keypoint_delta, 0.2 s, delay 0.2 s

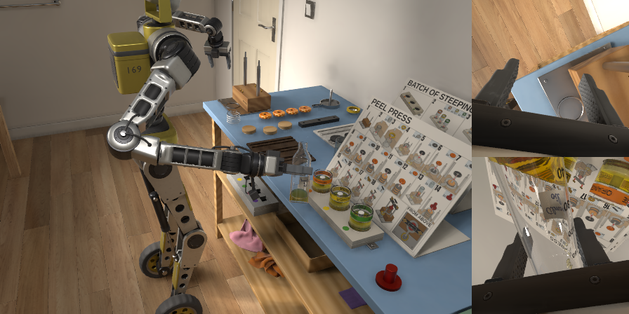R 193 585 951, 99 16 1, -10 56 82, 51. L -70 546 1829, 12 91 39, 96 0 -28, 72. Base. Camera 716, 0 49 87, 100 0 0

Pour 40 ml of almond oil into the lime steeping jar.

R480503558503513544491474537 L500500500 B500500500
